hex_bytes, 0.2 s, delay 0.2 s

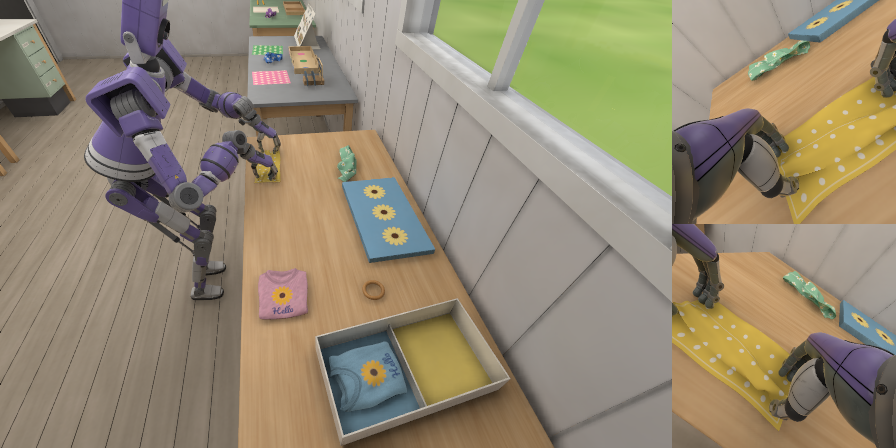R -286 819 1131, -10 99 7, 96 8 28, 37, tips 15 21 124, 21 72 125, 4 73 125, -13 73 122. L -296 818 1329, -7 99 -10, -99 -8 -7, 40, tips 15 -19 124, 21 -74 126, 4 -74 125, -13 -75 121. Base. Camera 841, 3 70 71, 100 -4 0

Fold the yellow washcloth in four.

8057AA80781380A7F19EA8008008008008008008008008008008008008078718097DD7F981A958800800800800800800800800800800800800800800800
